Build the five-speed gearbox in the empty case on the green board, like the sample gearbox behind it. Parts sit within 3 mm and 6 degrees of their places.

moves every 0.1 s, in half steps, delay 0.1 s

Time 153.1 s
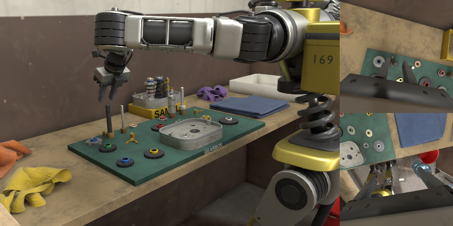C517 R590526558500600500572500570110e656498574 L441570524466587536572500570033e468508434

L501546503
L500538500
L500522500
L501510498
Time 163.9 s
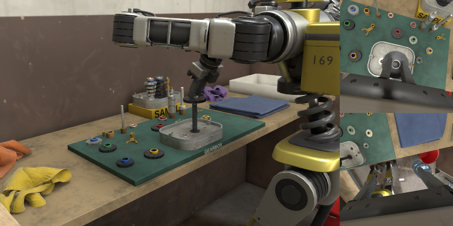C517 R590526558500600500572500570110e655499574 L517566514465587536572500570024e474507460

hold
hold
L500508500
L500518500
L501528498
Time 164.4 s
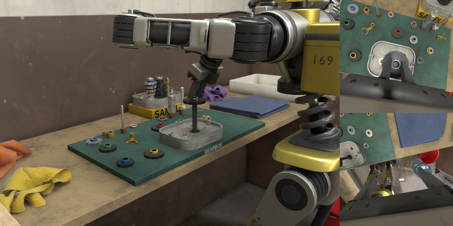C517 R590526558500600500572500570110e655499574 L517567514465587536572500570024e474508460

L500534500e500516504
L500550500e502524507
Re502500501 L502562501e505534510
L503568499e505542508
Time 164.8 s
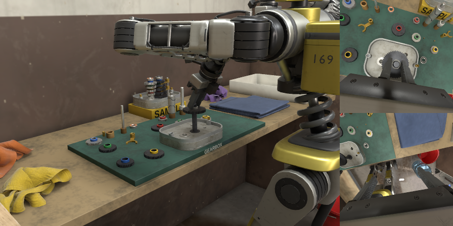C517 R590526558500600500572500570110e656498574 L517577514465587536572500570024e474512461

L501564498e505542504
L501552498e505530504
L501536498
L500524500
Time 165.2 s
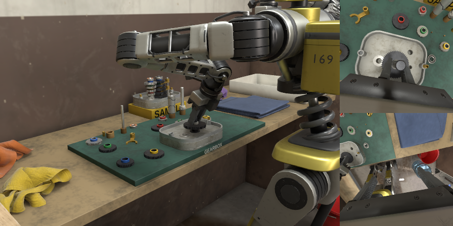C517 R590526558500600500572500570110e655498574 L517589514465587536572500570024e475521463

L500518500
L500508500
L501502498
hold
